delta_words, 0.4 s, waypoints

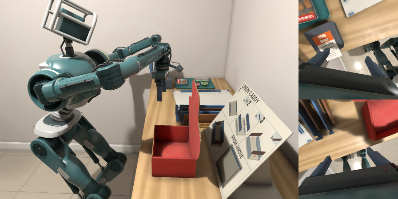R 53 400 984, 0 100 0, -23 0 -97, 110. L 41 434 1514, 0 100 -6, -58 -5 -81, 110. Base. Camera 587, -1 40 92, 100 2 0

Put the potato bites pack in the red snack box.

R down 1 tipaway 0 L right 33 down 16 away 46 cw 26 tipright 1
